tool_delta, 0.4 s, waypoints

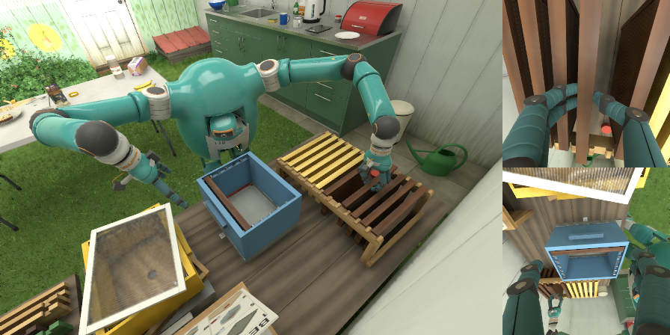R -262 468 414, 30 93 22, -57 -1 82, 126, tips 0 -75 146, 12 74 146, -12 74 146. L 387 654 542, 5 99 -10, -58 11 81, 16, tips 0 16 144, 12 -17 146, -12 -17 145. Base. Camera 1528, -6 70 71, 100 8 0

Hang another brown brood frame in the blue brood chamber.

R500500500t500500500i500500500m500500500 L510510351499499494485t500471483i500525489m500524489 B500500500
